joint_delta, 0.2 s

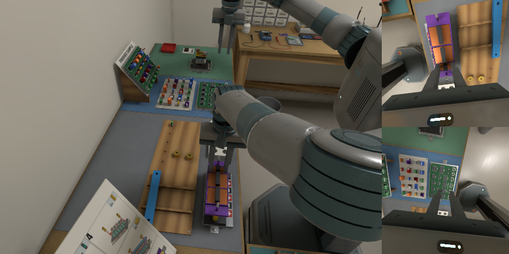R joints 105 54 -87 108 -77 101 -39, 557 -317 234, 1 1 -100, -100 -7 -1, 28. L joints 113 43 -120 120 -82 70 -15, 519 218 84, 0 0 -100, 100 7 0, 35. Torso joints 654. Base. Camera 539 695 669, 11 -74 -67, -98 -17 3

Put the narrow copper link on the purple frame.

L517507512493523515483506 B500500500
